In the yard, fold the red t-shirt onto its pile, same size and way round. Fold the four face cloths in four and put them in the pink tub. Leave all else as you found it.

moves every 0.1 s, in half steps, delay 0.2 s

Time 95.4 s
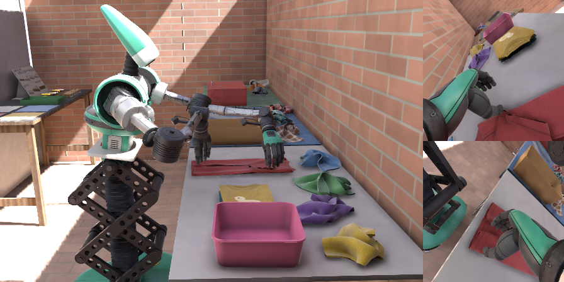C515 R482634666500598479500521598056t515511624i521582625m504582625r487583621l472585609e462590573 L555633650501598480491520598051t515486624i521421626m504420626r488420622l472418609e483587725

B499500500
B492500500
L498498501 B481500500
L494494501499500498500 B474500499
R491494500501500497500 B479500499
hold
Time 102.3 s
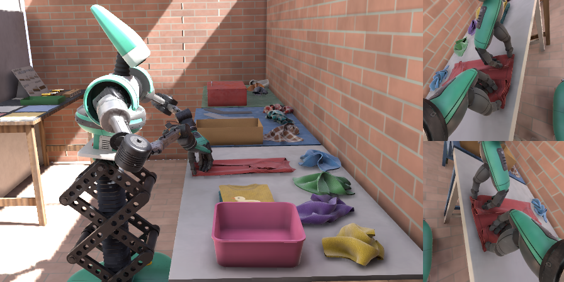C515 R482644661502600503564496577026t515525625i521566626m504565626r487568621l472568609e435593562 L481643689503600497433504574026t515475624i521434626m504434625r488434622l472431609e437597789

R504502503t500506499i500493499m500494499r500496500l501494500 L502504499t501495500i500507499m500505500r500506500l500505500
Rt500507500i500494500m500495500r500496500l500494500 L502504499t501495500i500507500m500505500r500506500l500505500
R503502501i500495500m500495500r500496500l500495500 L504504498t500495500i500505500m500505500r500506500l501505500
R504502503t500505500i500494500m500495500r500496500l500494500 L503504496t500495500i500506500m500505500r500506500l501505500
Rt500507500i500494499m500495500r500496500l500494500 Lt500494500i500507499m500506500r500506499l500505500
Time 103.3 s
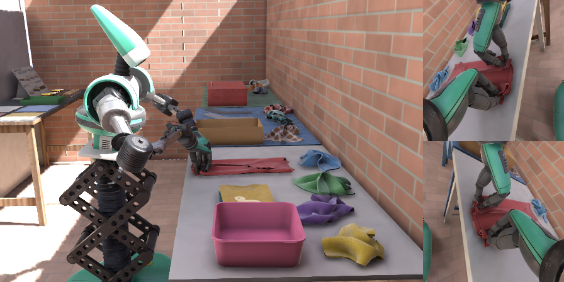C515 R483643662503600503564496577001t515535626i522551626m504552627r487555621l472550610e436594563 L481643688503600497433504574000t514465625i521450625m504449626r488452622l472447609e438598788

Lt504467486i498517493m501508496
Rt506542478i499477489 Lt506458478i497522489m501511494
Rm503490495
Lt506461479
R500498500m503490495 L503502501
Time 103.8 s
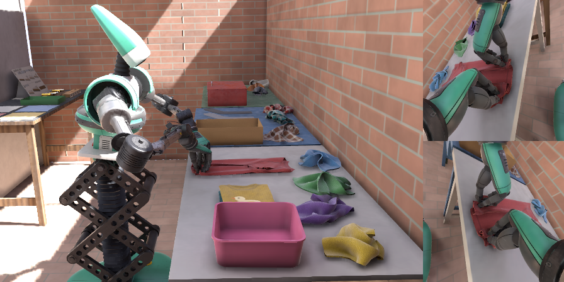C515 R483644662503600503564496577000t515539625i521551626m502550625r487547621l472549610e436594563 L481643688503600497433504574000t514462625i521450625m505452625r488453622l472451609e438598788

R504490500m503489495 L504492500
R509480500 L509482500
R513468500t505539479e513484500 L515470499t506460479
R516462501i496475488 L518464500
R520460499 L521460501
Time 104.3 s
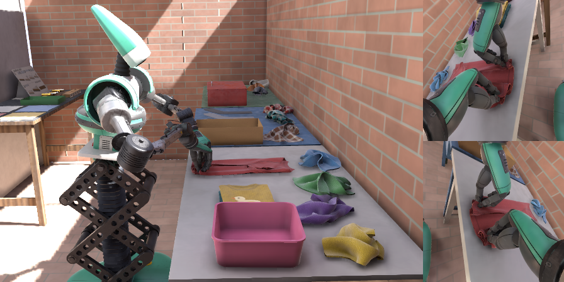C515 R484642662502600502564497577000t515540625i522551626m502548625r487547621l472549610e437593563 L482641688503600497433504574000t514462625i522451625m507453625r488453622l472451609e439597788

R522460500t505540479 L523460502
R525460501 L527460500501500502500
R528462502499500503500t505540478 L529460499
R530464501m503490494 L531462500503500501500
R532466502496500502500 L532464502503500501500
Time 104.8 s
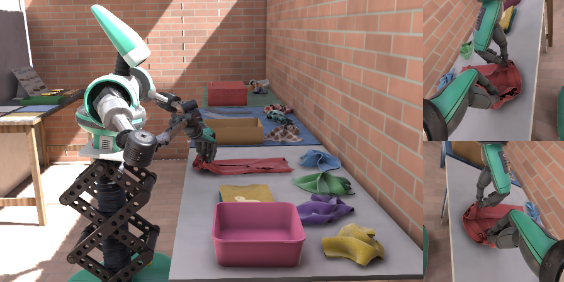C515 R489632662503600503564496577000t516541625i522552626m502548625r487547621l472549610e441590563 L488631688502600498433503574000t514462625i522451625m508453625r488453622l472451609e443594787

R530470501 L530470501
R528474502498500501500 L528474502501500502500
R522480500498500501500 L523480502503500501500
R516486501498500501500 L516486501
R509492500
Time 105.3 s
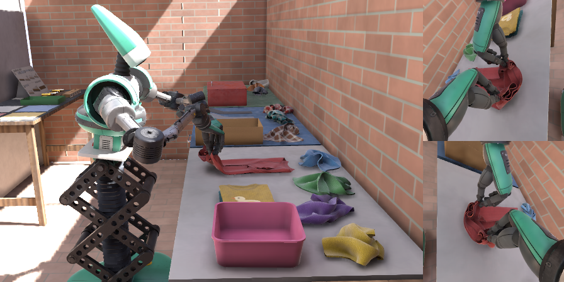C515 R497624663501600501564499577000t516541625i522552626m504549625r487547621l472549610e447588567 L496623688501600499433501574000t514462625i522451625m508453625r488453622l472451609e448591785

L502496499
hold
hold
hold
R509492500 L510492502500498500500
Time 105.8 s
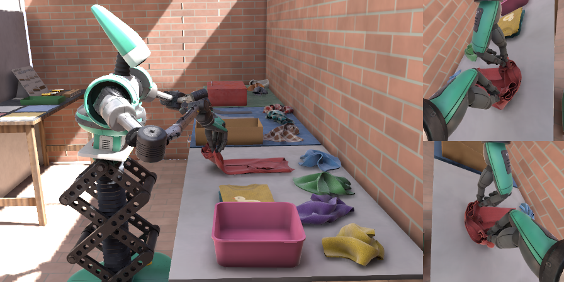C515 R499622663500600500564500577000t516541625i522552626m504549625r487547621l472549610e449588568 L498621688501600500433500574000t514462625i522451625m508453625r488453622l472451609e450591784

R520482499 L520482504
R533472499500502500500 L531472505500498500500
R540470500500504500500 L540470505e520482490
R544470499 L546470507500498500500
R547470500500502500500 L547472506500496500500
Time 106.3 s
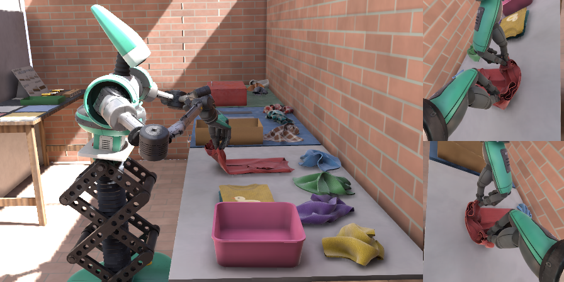C515 R504618663500600500565500576000t516541625i522552626m504549625r487547621l472549610e451587569 L503617689501600500432500574000t514462625i522451625m508453625r488453622l472451609e452590783

R548476499500502500500 L549476505500496500500
R551482500500504500500 L551482504500496500500
R554486501 L552484506
R555486502 L554488507500496500500
R555490502e524488522 L556490506
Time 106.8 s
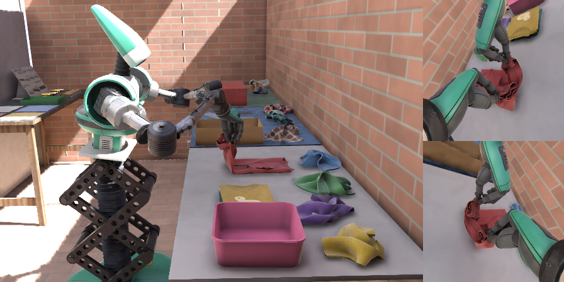C515 R517612662500600500567500574000t516541625i522552626m504549625r487547621l472549610e457585574 L515611690500600500430500572000t514462625i522451625m508453625r488453622l472451609e457587779

R556492502499502498500 L556492506499496498500
R557494499 L555494504
R555494500 L555494504
R554498501 L555500504502498499500
R553504503 L554504505
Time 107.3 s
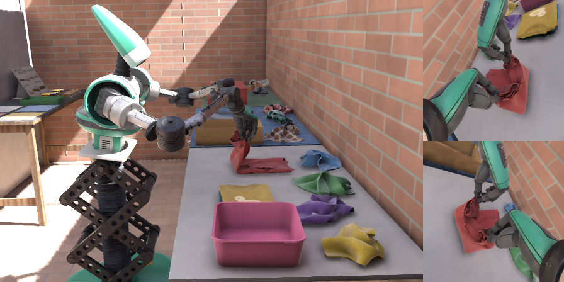C515 R531609663500600500568500574000t516541625i522552626m504549625r487547621l472549610e463583581 L530609692500600500429500570000t514462625i522451625m508453625r488453622l472451609e462585773

R553514503 L553512503
R552520501 L553520503499500498500
R552526501 L553526503
R550528502 L551530504e514496473
R546532502 L547532501
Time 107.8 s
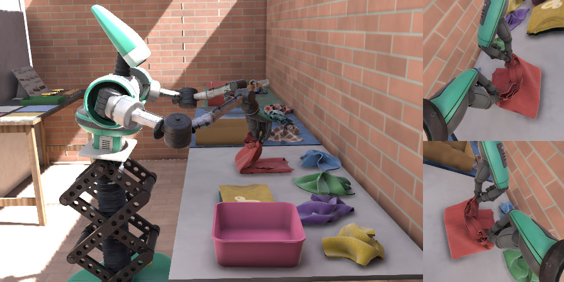C515 R545612663500600500568500574000t516541625i522552626m504549625r487547621l472549610e469583590 L544612693500600500428500570000t514462625i522451625m508453625r488453622l472451609e467585766

R543534501 L544532503
R541536502 L539536503
R539536503 L538536501
R537540502 L537540502
R534542501 L534542501
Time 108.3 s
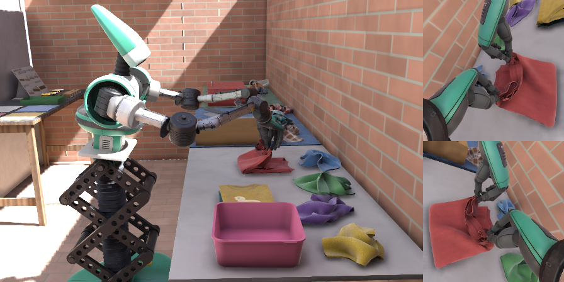C515 R557621664500600500568500574000t516541625i522552626m504549625r487547621l472549610e472584599 L556621694500600500428500569000t514462625i522451625m508453625r488453622l472451609e470585758

R530542501 L530542501
R523538502 L522536500
R516530501 L516530501
R512522501 L512522501
L507512501
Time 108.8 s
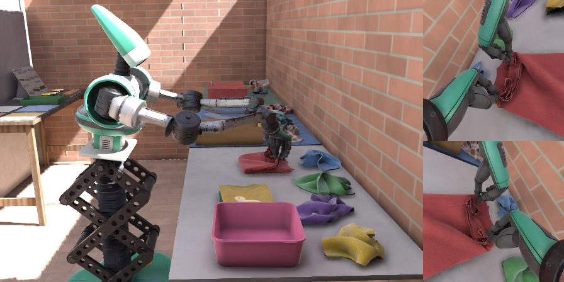C515 R565632664500600500568500574000t516541625i522552626m504549626r487547621l472549610e474585609 L564631694500600500428500569000t514462625i522451625m508453625r488453622l472451609e473586749

R503504501
hold
hold
hold
hold
R497498499502502499500 L497498499499498498500t506461479
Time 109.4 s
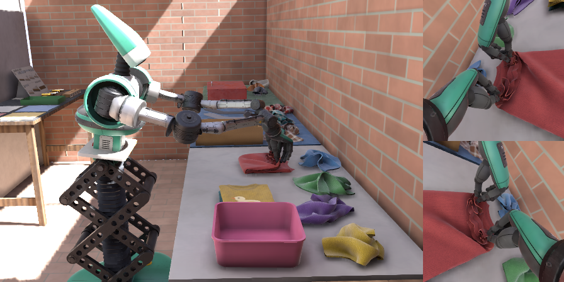C515 R566634664501600500568500574000t516541625i522552626m504549626r487547621l472549610e475585612 L566633694500600500428500569000t514462625i522451625m508453625r488453622l472451609e473587747

R497498499504504498500t503528486i497484493m501496497r500505501l499505500 L497498499496496497500t504471486i498513494m497504497r499494500l499495501
R497498499505506497500t500504496i498502498m500511500r500511501l498515501 L498498501496496495500t502495496i499495500m497489500r499487501l498485501
R498498501505506496500t499483500i499516500m500517500r500519501l499521500 L499498503496496495500t500515500i499481501m498479501r499478501l500478500
R498498501506506495500t500478500i500518498m500521500r500519500l501520499 L496498502496494495500t501523501i498483499m499476503r500483500l501481499
R497498499506508495500t500478501i500517499m500516500 L496498500495494494500t501521502i498482499m499486501r501492499
R496498500506508495500t500491500i500507500m500507500r500507499 L496498502495494494500t500508500i499491499m499494499r501494499
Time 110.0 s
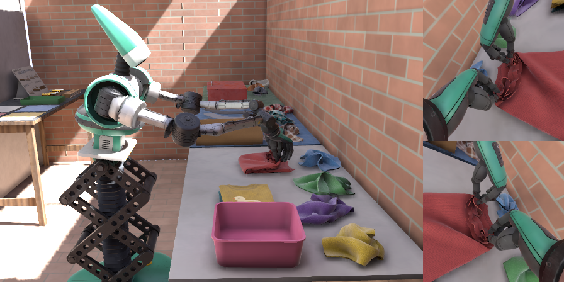C515 R566634664503600503570496571003t515540623i521558626m504558625r487558622l470562610e474587609 L565633694503600498426504567002t514460623i522444626m505443625r487441623l471437610e472588750

R496498500505508493500t500499500i500501500l501502500 L496498502495494494500t500501500i500496500
R496496502505506493500 L498496501495494494500
R497498499505506496500i500499500e496502482 L498498501496496495500t500499500
R498498501503504496500 L498500501496496495500
R500498500503502496500 L498500501
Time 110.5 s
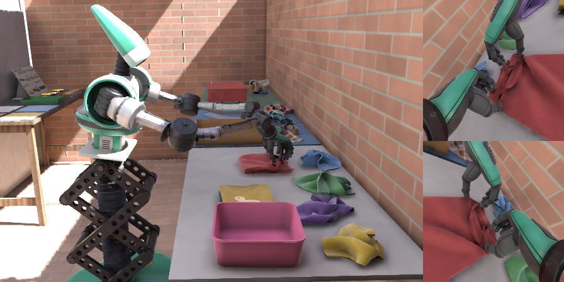C515 R566633665509599507574489566036t515521624i521572625m504572625r487572621l472574609e471590603 L565633694509599493423511563036t515479624i521428625m504428625r488428622l472426609e469591754

L498498501499498498500
hold
hold
hold
R491498504501506497500 L495492504
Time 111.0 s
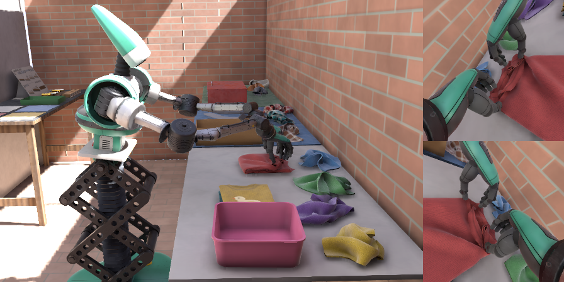C515 R566633665511599509575486564035t515522624i521572625m504572625r487572621l473574609e471590601 L565633695511599492422514561036t515478624i521428625m504428625r488428622l472426609e468592756

R485496510505512496500 L491484513499500498500
R477494513505516493500 L485476520498500496500
R476494514507518492500 L481474525496500497500
R477496516506518490500 L476476525e483494539
R482500513505516491500 L474478524497500499500e482494540
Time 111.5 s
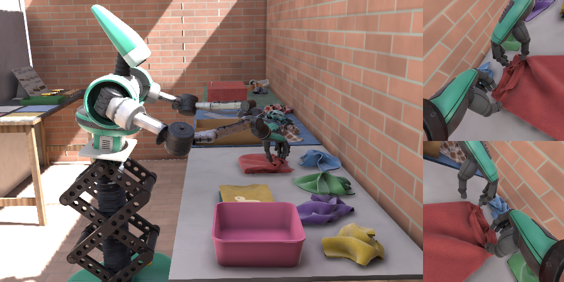C515 R562633667516598511580481557035t515522624i521572625m504572625r487572621l473574609e469592598 L563629697513599491422516561036t515478624i521428625m504428625r488428622l472426609e467592760

R487504511504516494500 L471480523e478496542
R493506508504516494500 L468484525499500498500
R495510507504514494500 L465486524499500498500
R494512505504512494500 L462486523496500497500
R495512504502512495500 L460490517
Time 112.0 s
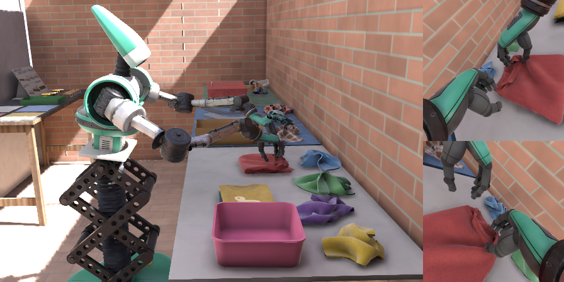C515 R559633670524596512586473543035t515522624i521572625m504572625r487572621l473574609e465597595 L555624704515598489422518560036t515478624i521428625m504428625r488428622l472426609e462592770

R497510504502510495500 L458492514497502499500
R504508503503508496500 L457496508497502499500
R513508498501506497500 L455498504498500496500
R525506497501504497500 L453500500498500496500
R534504497500504496500 L453500500496500497500
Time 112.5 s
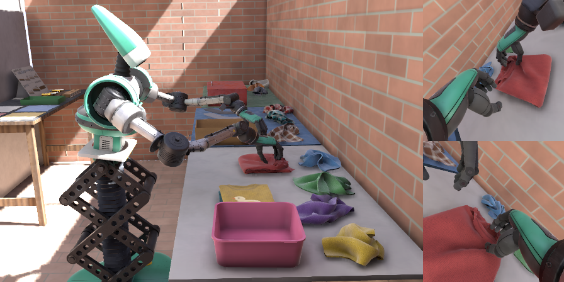C515 R559636671529595512588468535035t515522624i521572625m504572625r487572621l473574609e463601596 L545622707517598487423522560036t515478624i521428625m504428625r488428622l472426609e454592780

R538502497e514488520 L458500500496500497500
R539500494501502497500e514486520 L460500500496500495500
R542498495503500496500e515486522 L463500498
R544500494502500495500e514488524 L466502494496500497500
R546500493 L471502492496500497500
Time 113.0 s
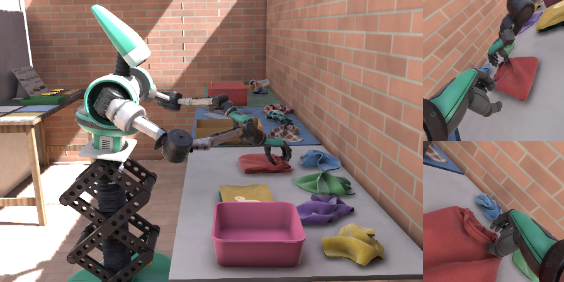C515 R569637669532594512588466533035t515522624i521572625m504572625r487572621l473574609e466599601 L534622707521596484424527559036t515478624i521428625m504428625r488428622l472426609e445592787

R547500492501500497500 L473502491496500497500
R547498492501500497500 L475502490498500496500
R541500493 L476504487498502496500
R533498495501500497500 L477504489
R527492496 L480506490
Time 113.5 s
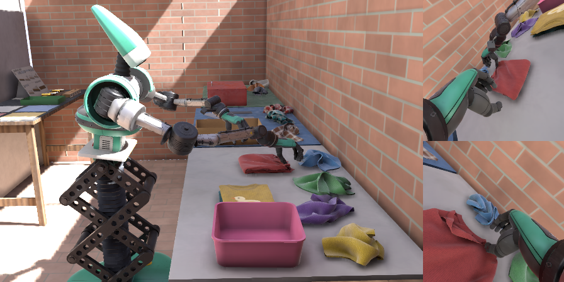C515 R581637668534593513587464533035t515522624i521572625m504572625r487572621l473574609e471595609 L526623705524595482425530558036t515478624i521428625m504428625r488428622l472426609e440592790

R519480498501498497500 L482506491
R514470497499496498500 L488506493
R508470498500496500500 L491504495
R504474498 L494502496
R502484499500498500500
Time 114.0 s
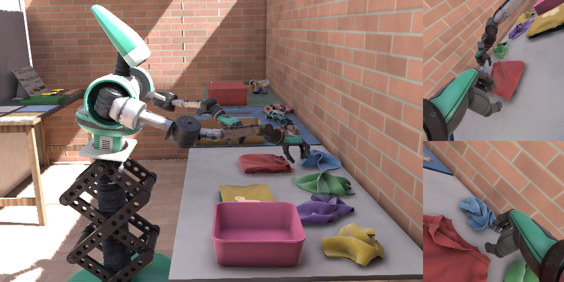C515 R587633667535593514586463534035t515522624i521572625m504572625r487572621l473574609e474590615 L522624702525595481425531559036t515478624i521428625m504428625r488428622l472426609e438593791

hold
hold
L500500500
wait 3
R485490496500498500500t500495500i500505500m500504500r500505500l500505500 L499500498500498500500t500505500i500495500m500495500r500495500l501494500
R469480491499496503500 L500500496501496502500
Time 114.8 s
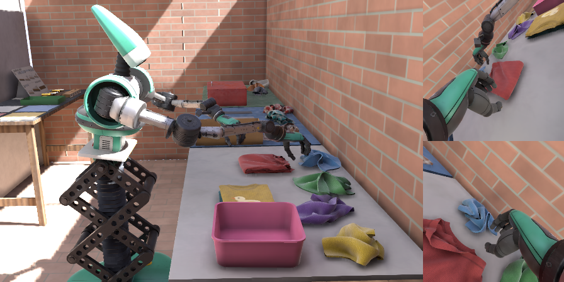C515 R587630667535593514586463535035t515522624i521572625m504572625r487572621l473574609e474589615 L522625702525595481425531559036t515478624i521428625m504428625r488428622l472426609e438593791

R454470482498492505500m500504500 L501502493501496502500
R442466481498490505500e483498428 L503502492501494502500i500499500l500499500
R434470483498490505500 L503504492501494502500
R431478487496490506500 L505502491503492501500
R429488490497490508500 L505504491504492503500
